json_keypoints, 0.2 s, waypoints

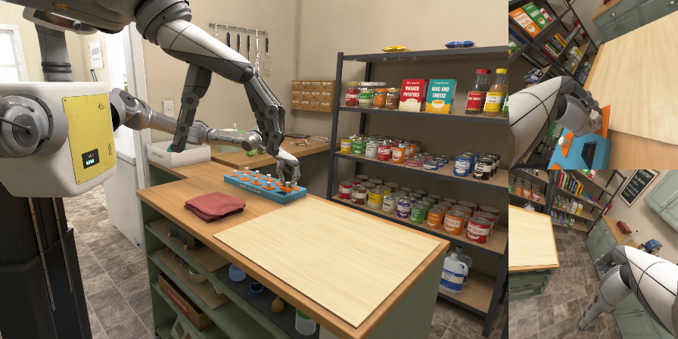R 532 -415 436, 0 0 -100, 100 0 0, 104, tips 9 -10 133, 25 112 135, 7 113 135, -11 113 131. L 697 367 109, 3 -1 -100, -99 15 -3, 7, tips 16 -36 134, 27 -61 136, 6 -58 135, -11 -46 60. Base. Camera 578 -809 515, -2 96 -28, 100 2 0
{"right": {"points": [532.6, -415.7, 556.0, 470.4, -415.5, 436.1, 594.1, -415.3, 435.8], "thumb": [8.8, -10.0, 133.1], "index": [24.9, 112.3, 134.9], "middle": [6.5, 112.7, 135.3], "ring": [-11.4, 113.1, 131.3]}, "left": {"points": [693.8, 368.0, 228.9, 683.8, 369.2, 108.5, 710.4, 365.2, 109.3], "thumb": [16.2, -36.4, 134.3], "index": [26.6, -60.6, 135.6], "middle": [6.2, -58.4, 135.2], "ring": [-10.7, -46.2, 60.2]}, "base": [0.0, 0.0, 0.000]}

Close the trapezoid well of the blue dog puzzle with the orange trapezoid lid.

{"right": {"points": [532.8, -415.7, 555.9, 470.5, -415.6, 436.2, 594.2, -415.5, 435.7]}, "left": {"points": [684.0, 409.4, 226.8, 678.1, 410.9, 106.6, 697.8, 407.4, 107.2], "thumb": [16.2, -47.5, 131.3], "index": [24.8, -53.8, 133.1], "middle": [6.0, -53.9, 133.2], "ring": [-10.6, -45.9, 60.3]}}
